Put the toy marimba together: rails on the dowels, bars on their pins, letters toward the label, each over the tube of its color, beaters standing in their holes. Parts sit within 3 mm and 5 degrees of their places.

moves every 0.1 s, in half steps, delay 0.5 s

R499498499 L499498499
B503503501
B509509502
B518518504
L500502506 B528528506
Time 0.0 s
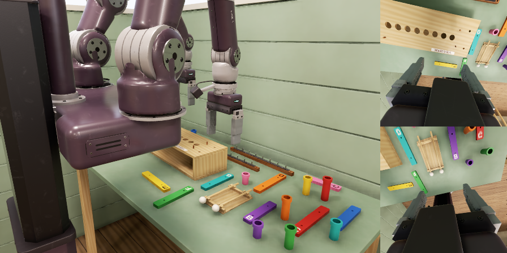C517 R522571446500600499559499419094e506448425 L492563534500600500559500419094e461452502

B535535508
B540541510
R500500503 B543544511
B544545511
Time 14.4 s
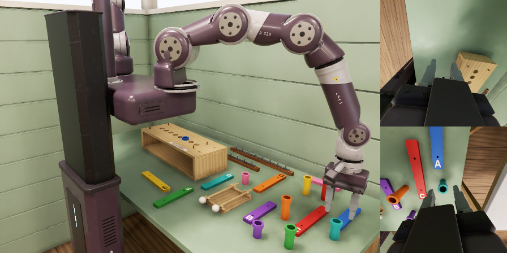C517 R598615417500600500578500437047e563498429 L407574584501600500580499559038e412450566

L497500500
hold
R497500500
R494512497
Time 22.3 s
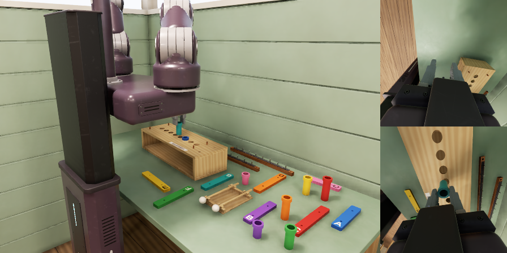C517 R487594557500600501580500560029e487475523 L402573585500600500580500559038e411450564

R500500497
R500502497
R500506497
R500508497
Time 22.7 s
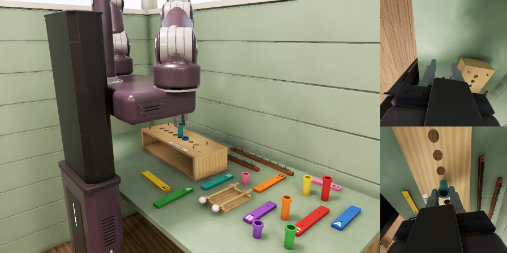C517 R488596558500600501580499560029e488476524 L402573585500600500580500559038e411450564

R500508497
R500508497
R500514497
R500524497
R500536497
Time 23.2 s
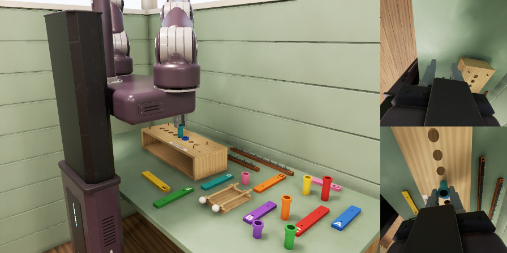C517 R488597558500600501580499560029e488478524 L402573585500600500580500559038e411450564

R500540497
R500532497
R500518497
R500508497
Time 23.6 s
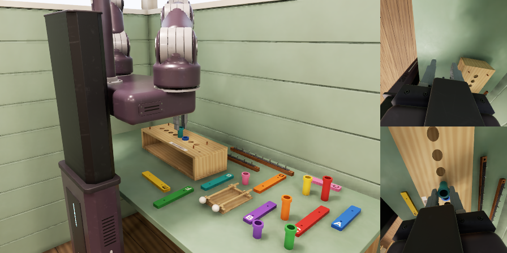C517 R488602557500600501580499560029e488481525 L402573585500600500580500559038e411450564

hold
hold
R500500497500500500510
R500500497500500500507
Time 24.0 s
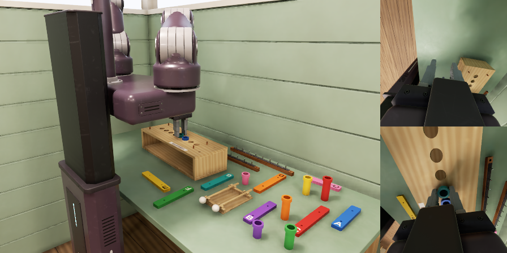C517 R488608557500600501580500560029e488487527 L402573585500600500580500559038e411450564

hold
hold
R500490500
R500478500
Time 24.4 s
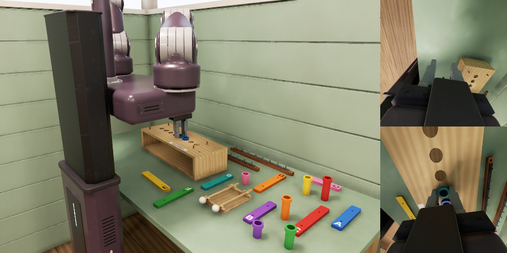C517 R488608557500600501580499560039e488487527 L402573585500600500580500559038e411450564

R506464494
R516448485
R536446471
R563456453
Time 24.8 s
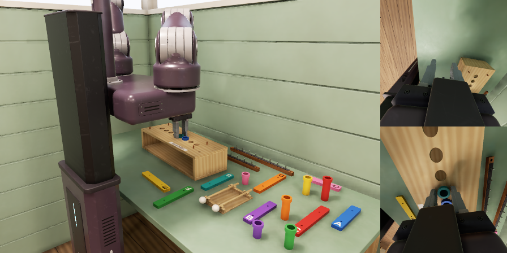C517 R488608557500600501580499560036e488487527 L402573585500600500580500559038e411450564

R581474440499500499511
R588490436
R589502434
R589506434
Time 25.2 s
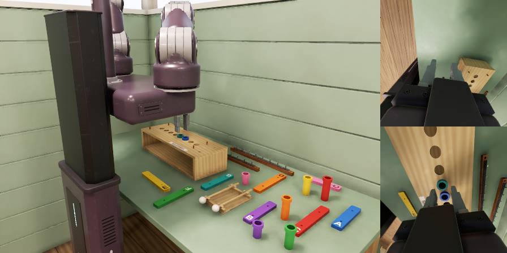C517 R494597554500600502580499560036e491477524 L402573585500600500580500559038e411450564

R589506431
R589506431
R589506431499502499500
R588506433
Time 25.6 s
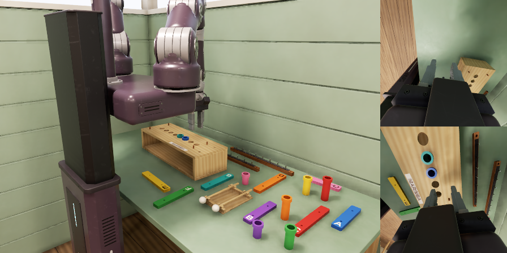C517 R510595542500600501580499560041e504472519 L402573585500600500580500559038e411450564

R589506431
R591506433
R589506434
R588506433
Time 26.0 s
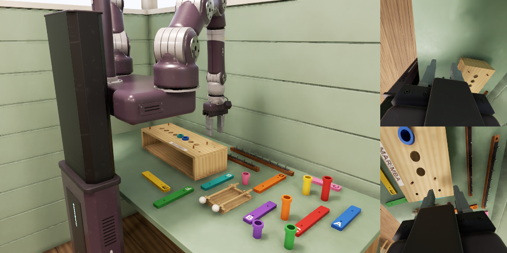C517 R529597528500600501580500559047e520471512 L402573585500600500580500559038e411450565

R589506431
R588508430
R588508433
R589506431
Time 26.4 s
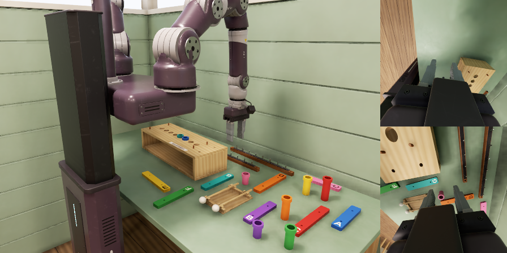C517 R550598513499600501581500559047e536473502 L402573585500600500580500559038e411450565

R588504433
R588506433
R588506433497500497500
R589506434
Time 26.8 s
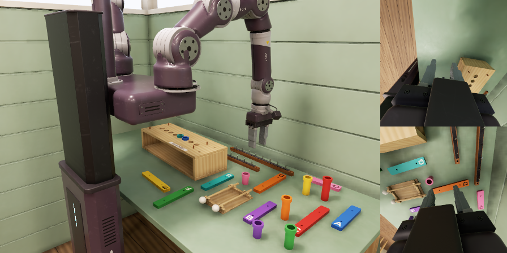C517 R567599501499600501581500559047e549475489 L403573585500600500580500559038e411450565

R589506434
R588506433
R585508436
R581512440
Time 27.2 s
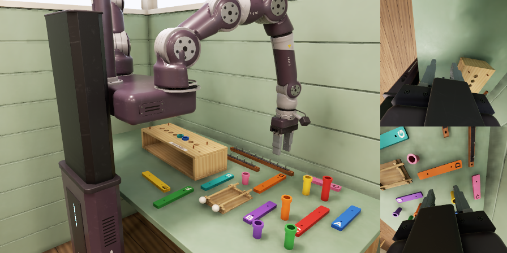C517 R586601487499600501581500559047e558480477 L403573585500600500580500559038e411450565

R562520452
R535528473
R513524490
R503512497
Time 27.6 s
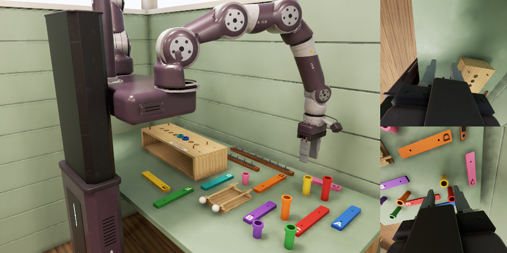C517 R604602474499600500581500559047e564489466 L403573585500600500580500559038e411450565

hold
hold
hold
R499512493
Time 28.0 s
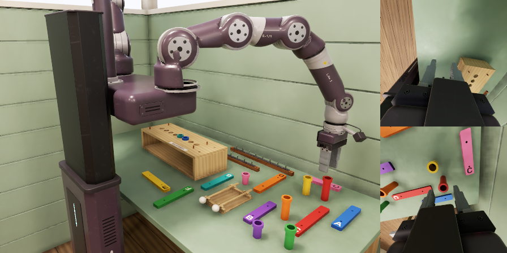C517 R613608467500600500581500559047e567498462 L403573585500600500580500559038e411450565

R497528489
R497534491
R499530496
R499518499
hold
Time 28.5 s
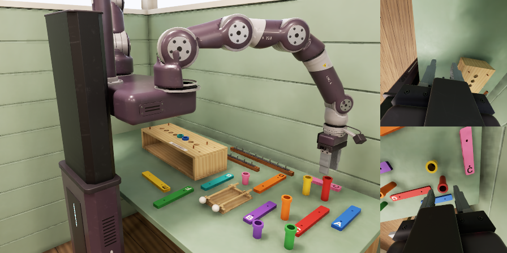C517 R614608467500600500581500559047e567500462 L403573585500600500580500559038e411450565

hold
R499496499500500500460
R499498499500500500460
R499498499500500500464
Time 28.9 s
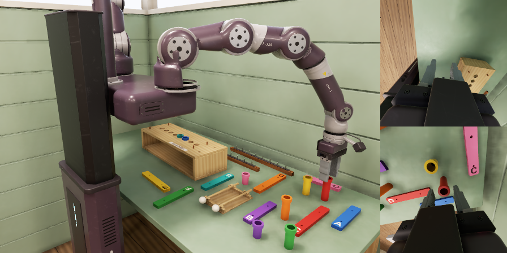C517 R613615466500600500581500559047e568506461 L403573585500600500580500559038e411450565

hold
hold
hold
R499490499
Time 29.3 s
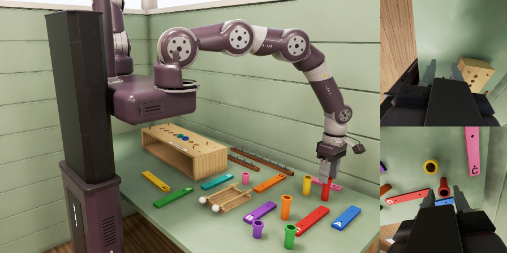C517 R613615466500600500581500559029e568505461 L403573585500600500580500559038e411450565

R497476500
R494452503
R489432505
R473418518
R455414534
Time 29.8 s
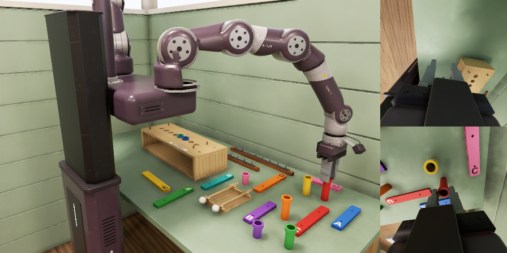C517 R613614466500600500581500559029e568505461 L403573585500600500580500559038e411450565

R435428548
R422448558
R415468564
R411478566
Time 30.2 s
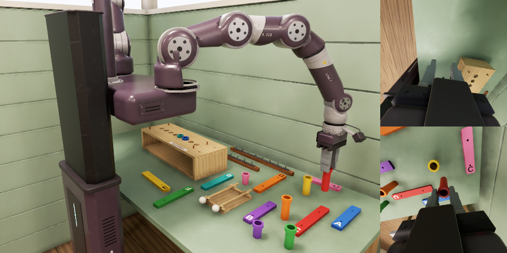C517 R610600469501600500581499559029e566491462 L403573585500600500580500559038e411450565

R411484566
R411484566
R411486566
R409486567
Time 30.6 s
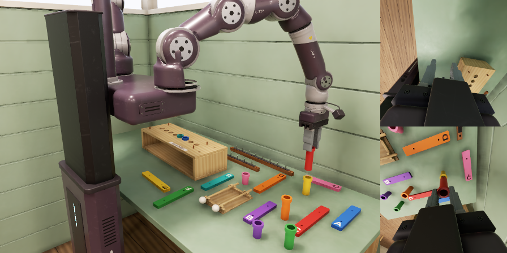C517 R596590480501600500581499559029e558475470 L403573585500600500580500559038e411450565

R411486569
R411486566
R411484566
R411484566
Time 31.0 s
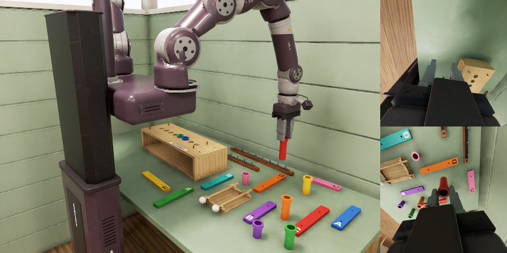C517 R577587494501600499581500559029e548467481 L403573585500600500580500559038e411450565

R411486569
R411486566
R411486566503502503500
R411486566
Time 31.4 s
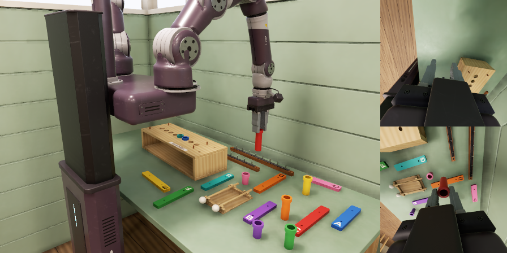C517 R556584511501600499581499559029e537462492 L403573585500600500580500559038e411450565

R412484567
R412484567
R412486567
R411486566
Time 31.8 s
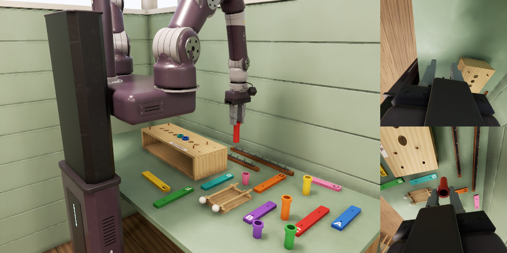C517 R537581526501600500581499558029e523460501 L402573585500600500580500559038e411450565

R411484566
R411484566
R412486567500500503500
R412488567
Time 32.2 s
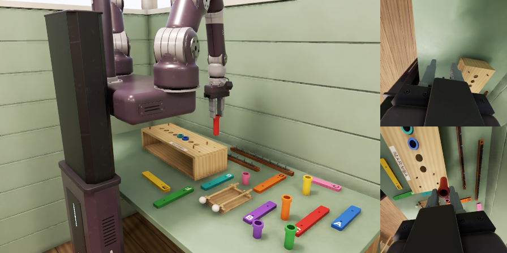C517 R521578538501600500581499558029e509459508 L402573585500600500580500559038e411450565

R414494566
R419500560503498503500
R442510541
R468518522
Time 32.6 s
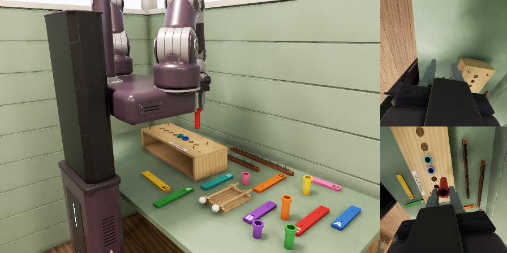C517 R500575555501600499581500558029e496461513 L402573585500600500580500559038e411450564

R487512510
R496504501
hold
hold
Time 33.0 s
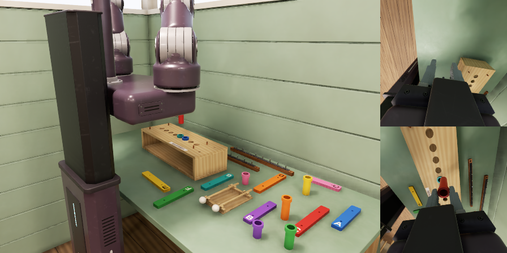C517 R486576566501600500581500559029e487467518 L402573585500600500580500559038e411450564

B500501500
B500508500
B499521500
B499534500
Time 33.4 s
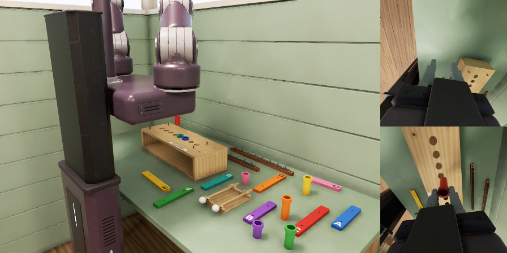C517 R485578567500600500581500559029e486469519 L402573585500600500580500559038e411450564

B499543500
B499547500
B498546500
B498538500
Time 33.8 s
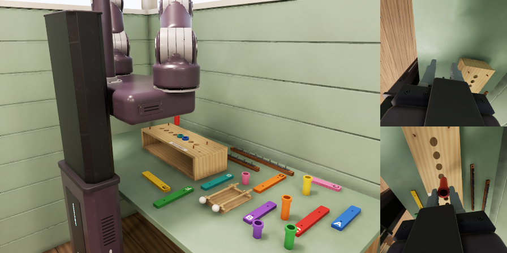C517 R482577570499600501581500559029e483469522 L399573589499600501580500559038e408450568

B499527500
B500513500
hold
hold
